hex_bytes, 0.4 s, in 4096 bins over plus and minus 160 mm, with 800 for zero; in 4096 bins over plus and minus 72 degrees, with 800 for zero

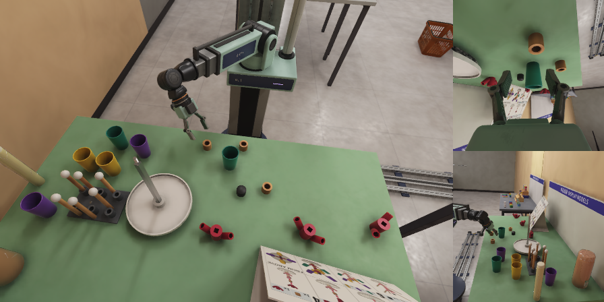R -98 705 590, 43 82 -38, 65 1 76, 65. Base. Camera 815, 2 82 58, 100 -2 0

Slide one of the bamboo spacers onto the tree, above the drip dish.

87E8459147ED8067E7520800800800
